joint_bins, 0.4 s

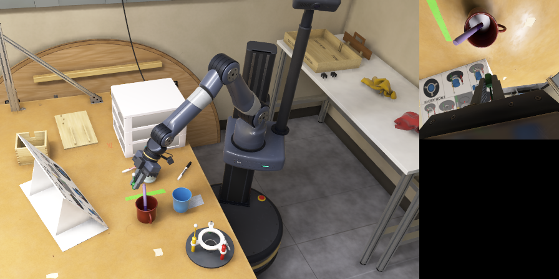R joints 42 43 76 -4 29 7, 515 -428 203, 37 -39 -85, 72 69 0, 15. Torso joints 489. Base. Camera 1672 -132 1407, -78 -2 -63, -10 99 9

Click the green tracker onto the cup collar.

128 128 128 128 128 128 0 128 79 149 174
